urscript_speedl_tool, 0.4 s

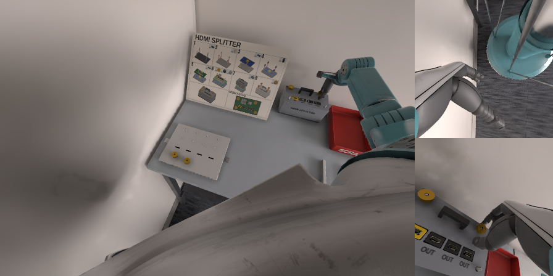R 516 528 574, -1 100 -1, 49 1 87, 19, tips 15 25 125, 16 75 126, 6 44 74. L -208 836 -230, 31 70 -64, 28 -71 -65, 96, tips 15 12 123, 21 -106 124, 4 -106 125. Base. Head -26 57. Camera 1480, 0 84 54, 100 0 0

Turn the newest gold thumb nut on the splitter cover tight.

speedl(in_tool([-0.026, 0.037, -0.003, 0.00, 0.00, 0.00]), a=5) # right
rq_move(215) # right
set_thumb([0.000, 0.000, 0.000]) # right
set_index([0.000, -0.012, 0.000]) # right
set_middle([0.000, 0.000, 0.000]) # right
speedl(in_tool([0.000, 0.000, 0.000, 0.00, 0.00, 0.00]), a=5) # left
rq_move(0) # left
set_thumb([0.000, 0.000, 0.000]) # left
set_index([0.000, 0.000, 0.000]) # left
set_middle([0.000, 0.000, 0.000]) # left
set_base([0.000, 0.000, -0.002])
set_head([0.00, 0.00])
